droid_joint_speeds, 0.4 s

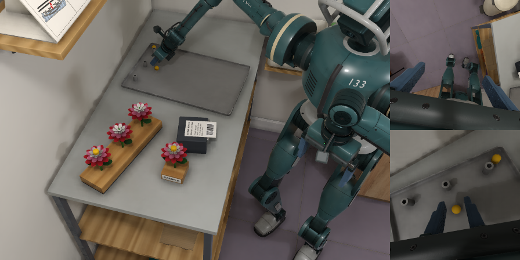R joints 35 106 -93 83 57 -21 -86, 181 -783 53, 14 -55 -82, -97 -26 0, 35. L joints 112 38 -77 104 -66 110 -108, 390 147 400, 0 0 -100, 0 -100 0, 110. Torso joints 423. Base. Camera 997 346 1197, -44 -47 -76, -73 68 0

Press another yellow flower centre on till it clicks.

[0.03, -0.15, -0.12, -0.10, -0.23, 0.04, 0.27, 0.73, 0.00, 0.00, 0.00, 0.00, 0.00, 0.00, 0.00, 0.00, 0.000, 0.000, 0.000, 0.000]
